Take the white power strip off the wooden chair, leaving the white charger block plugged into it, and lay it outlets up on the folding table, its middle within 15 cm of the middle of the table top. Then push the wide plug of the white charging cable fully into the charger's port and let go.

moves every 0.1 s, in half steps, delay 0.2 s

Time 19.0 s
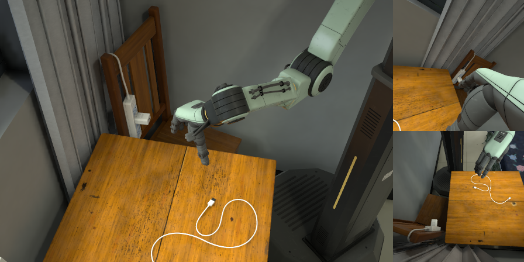C547 R498732454500600500444500583115t519487648i527625649m505626650r484626645e578699489

hold
R498498508504496500500t500503501i500496501m500496500r500496500
R493494520508488502500t500507501i500493501m500493500r500493500
R490492531512480503500t500510501i500491500m500490500r500490500
R488490539516474503500t500511500i500490500m500489500r500490500
R486490543518470505500t500510500i500490500m500489500r500489500
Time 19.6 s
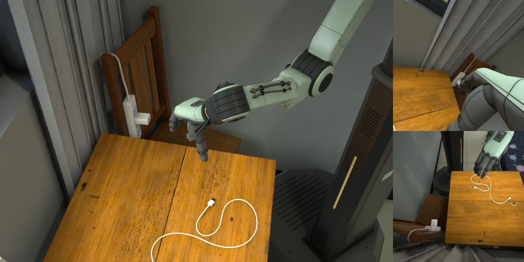C547 R498731456499600503441497580112t519490648i527621650m505622650r484622645e579700490

R483490545518470505500t500507501i500496501m500498500r500494500
R483490545520470505500t501526500i500486501m500492500r500496500
R486490543520470505500t500501500i500499500m500498500
R485490545518472505500t500511500i500495500m500495500
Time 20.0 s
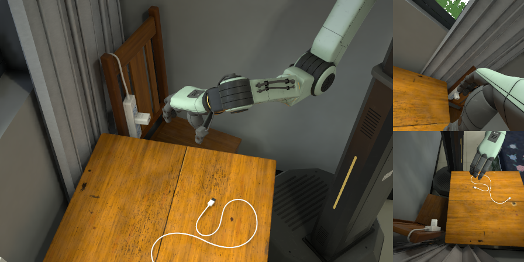C547 R494729467494598517423485562086t520504649i527609651m505611650r484609645e583705496

R485490545518472505500t499488499i500505499m500501500
R485492545518470505500i500503499
R485494545518470505500t500491499
R485494545518470505500
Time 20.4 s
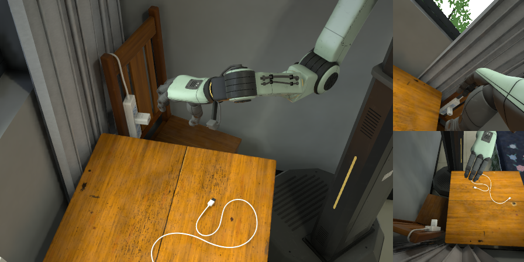C547 R490726478486595528412475540076t519511649i527605650m505607650r484608645e588710503

R485496545520470505500
R485500545520470505500
R485502547518472507500
R487504547518470507500
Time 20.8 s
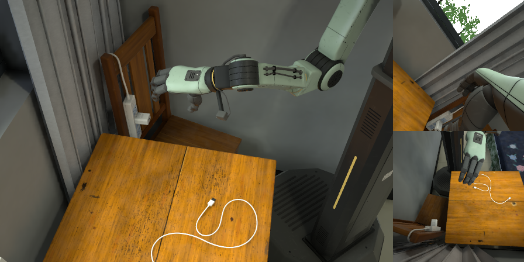C547 R486725488475589537406468514084t519505649i527607650m505607650r484608645e594714512

R487506547518470505500
R485508547518470505500
R485510547518470505500
R487512547518470505500
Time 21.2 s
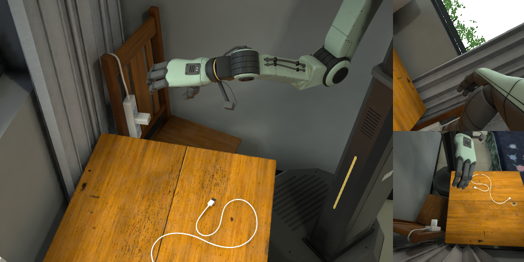C547 R483726499463583542407465488084t519505649i527608650m505607650r484608645e602718520

R487514547518472505500
R485516549518472505500
R485520549518470505500
R487522547518470505500
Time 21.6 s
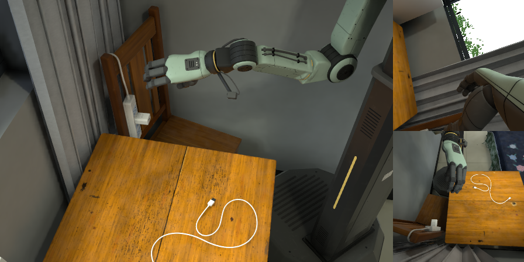C547 R479728510451575544414466462084t519505649i527608650m505607650r484608645e609720527

R487522545518472505500
R488522543516474505500
R488522541516476503500
R488522537516476503500
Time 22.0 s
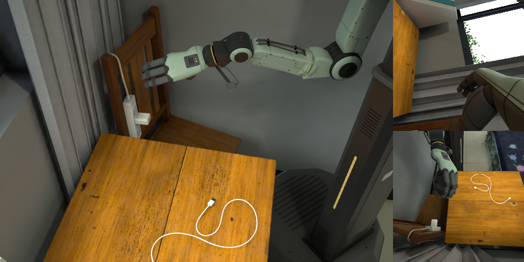C547 R476733520439568541426469440084t519505649i527608650m505607650r484608645e614720531

R488522537514476505500
R490524537514478503500
R488522539514478503500
R488524539516476503500
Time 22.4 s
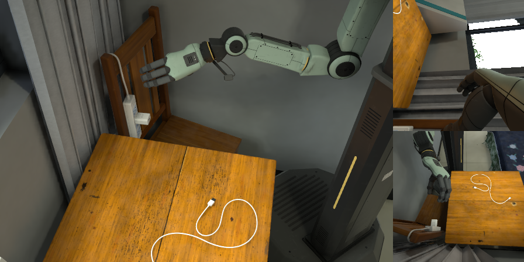C547 R473737528430562536439475424084t519505649i527608650m505607650r484608645e615720532

R488526541516476503500
R485528545516474505500
R485528547518470505500
R485528549520470503500
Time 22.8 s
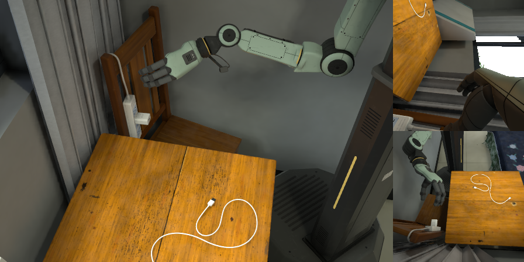C547 R470743537422556529455484412084t519505649i527608650m505607650r484608645e611720534

R483528547518472503500
R486522537514478503500
R490516528510484503500
R497508516506492500500
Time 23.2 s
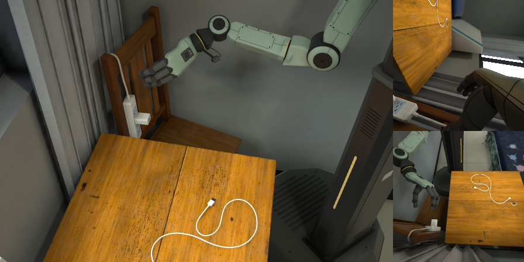C547 R466749547415550518476495403084t519505649i527608650m505607650r484608645e602718539

hold
R500500500
hold
hold
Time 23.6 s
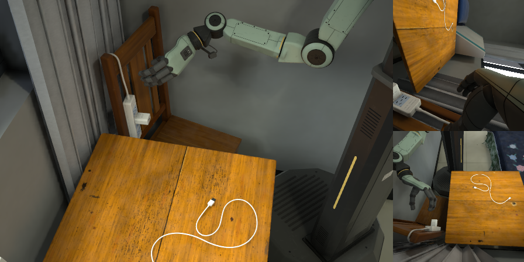C547 R466750550414549515481498402084t519505649i527608650m505607650r484608645e598717542

R500504500
R500514500e500514500
R500526500e500530500
R500538500e502540500
R500546500e502542500
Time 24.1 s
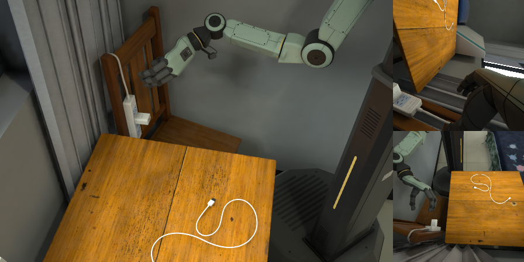C547 R466751550414549516481498402084t519505649i527608650m505607650r484608645e598718542

R500554500e500542500
R500548500e500542500
R500540500e500542500
R500538500e502542500
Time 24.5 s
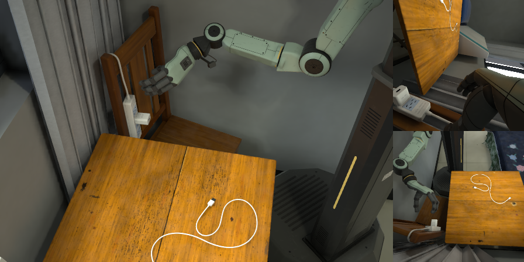C547 R466762550414549516481498402084t519505649i527608650m505607650r484608645e598727542

R502540500e502542500
R500540500e500542500
R500540500e500542500
R500544500e500542500
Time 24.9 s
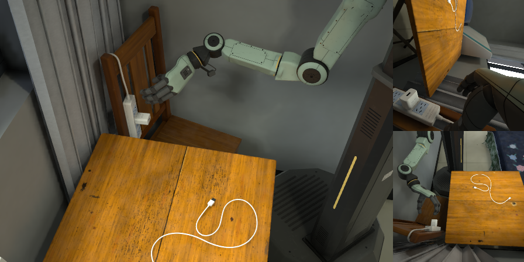C547 R466771550414549516481498402084t519505649i527608650m505607650r484608645e598737542

R500542500e500542500
R500540500e500542500
R500540500e500542500
R500542500e500542500
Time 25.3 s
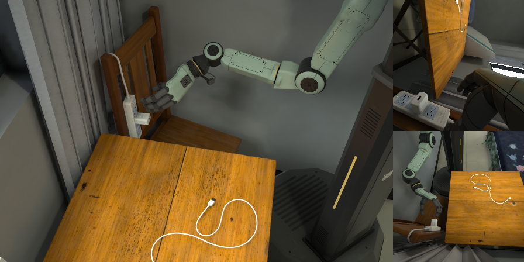C547 R466781550414549516481498402084t519505649i527608650m505607650r484608645e598746542

R500542500e500542500
R500536500e500542500
R500526500e500540500
R500516500e500526500
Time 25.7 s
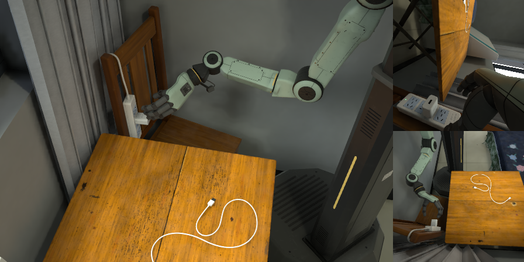C547 R466790550414549516481498402084t519505649i527608650m505607650r484608645e598756542

hold
hold
R482514505t500502500i500498500m500499500r500499500
R461528510502500500500t500505500i500495500m500496500r500496500
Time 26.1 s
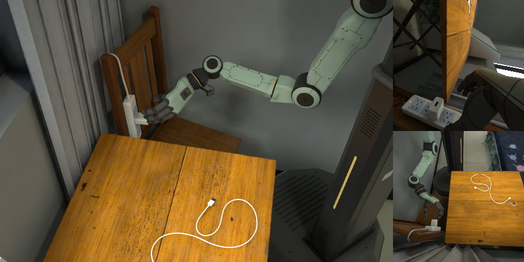C547 R466794550414549516481498402084t519505649i527608650m505607650r484608645e598761542

R451532513t500512500i500493500r500495500
R451532511t500501500i500499500m500499500r500499500
R457528510t500503500i500498500m500499500r500499500
R465522508t500497500i500501500m500499500
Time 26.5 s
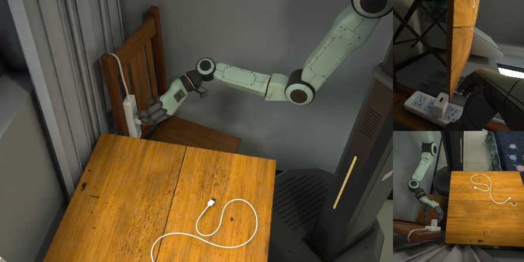C547 R458799552414549516481499402075t520510649i527603650m505604650r484605645e591759544

R470518506
R474516505r500499500
R484508503
R496502502
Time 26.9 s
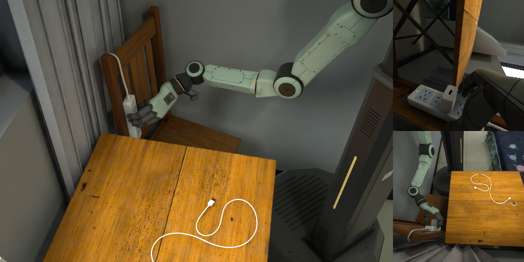C547 R450804554414549516481499402073t519510649i527602650m505603650r484604645e582755547

hold
Rt500501500i500498500m500498500r500498500
Rt500505500i500495500m500495500r500495500
Ri500495500m500495500r500495500
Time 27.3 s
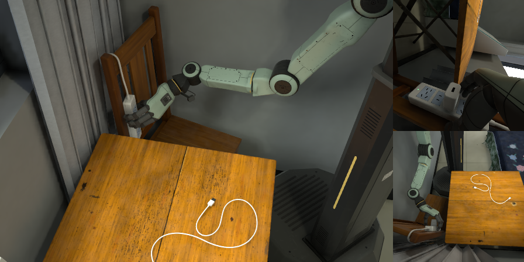C547 R448805554414549516481499402074t519510649i527603650m505603650r484604645e579753548

Rt500504500i500495500m500495500r500495500
Rt500504500i500495500m500495500r500495500
Rt500504500i500495500m500495500r500495500
Rt500504500i500495500m500495500r500495500
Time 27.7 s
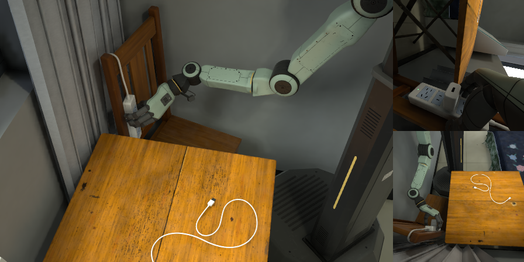C547 R448805554414549516481499402065t520514649i527598650m505599650r484599645e579754548

Rt500504500i500495500m500495500r500495500
Rt500504500i500495500m500495500r500495500
Rt500504500i500495500m500495500r500495500
Rt500501500i500499500m500499500r500494500
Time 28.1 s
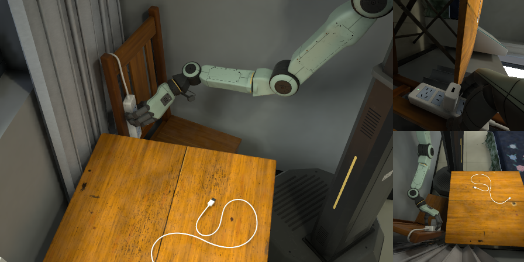C547 R448805554414549516481499402054t520519649i527591650m505592650r484592645e579754548

Rt501519497i500491499m500496499r500496500
Rt503538490i500481496m500491497r500495499
Rt504551482i500473492m500486495r500493498
R502496498t504548483r500492498
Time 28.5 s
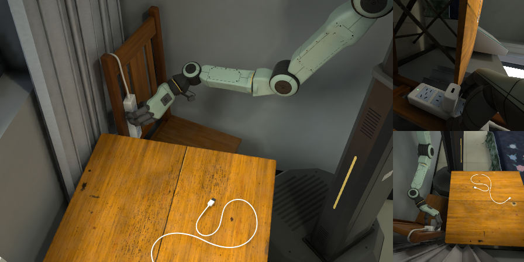C547 R448805554414549516481499402050t520519649i527589650m505589650r484588646e579754548

R514478497t504550482i499470491m501483495
R526456495
R536436494t502549482
R542426492t501550481m500485495
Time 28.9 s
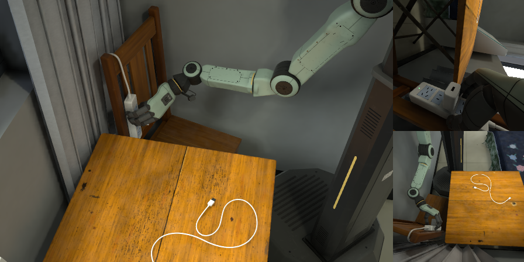C547 R449804554414549516481499402047t522522649i527589650m505588650r484587645e581755547

R536436494
R524456495
R510478497
hold
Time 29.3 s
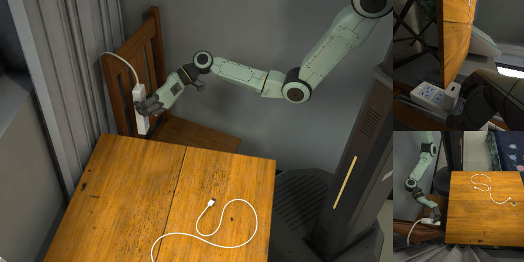C547 R458790552414549516481499402047t522522649i526589650m505588650r483586645e591759544

hold
R500498500t500550482
hold
hold
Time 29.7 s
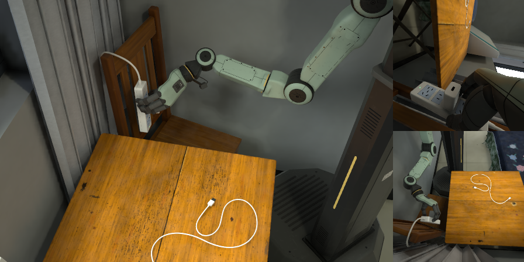C547 R459787552414549516481499402047t522522649i526589650m505588650r483586645e592759544

Rt499550482m501485496
hold
hold
hold
